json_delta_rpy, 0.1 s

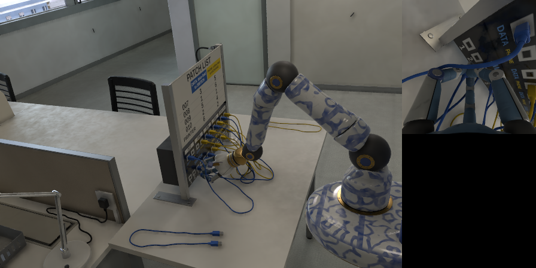R 652 -82 92, 83 -3 -55, 23 -88 40, 5, tips 0 -13 145, 3 1 140, -11 9 146. Base. Camera 69 1019 938, 41 -78 -47, -91 -41 -12

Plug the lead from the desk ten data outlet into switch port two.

{"arm": {"position": {"x": 4.2, "y": 0.2, "z": 1.0}, "rotation": {"roll": -0.1, "pitch": 0.1, "yaw": -0.5}, "grip": 0.00}}
